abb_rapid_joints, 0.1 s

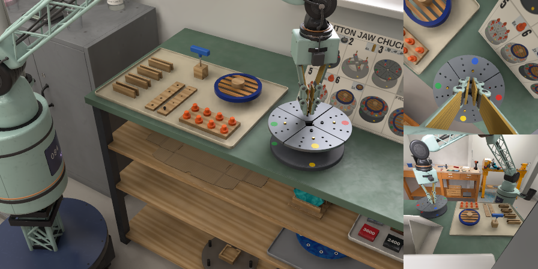R joints 1 49 67 -3 64 84, 996 -38 130, 1 -5 -100, 99 10 0, 7. Torso joints 57. Base. Camera 779 -1314 1025, -7 78 -62, 100 6 -4
MoveAbsJ [1.3,49.3,66.8,-3.1,63.5,84.3], vmax, fine, tool0;
g_MoveTo 7.5;
Set_torso [57.2];
Set_base [0.0,0.0,0.0];

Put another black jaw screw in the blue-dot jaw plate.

MoveAbsJ [1.3,49.4,66.7,-3.0,63.5,105.7], vmax, fine, tool0;
g_MoveTo 0.0;
Set_base [0.1,-0.1,0.0];
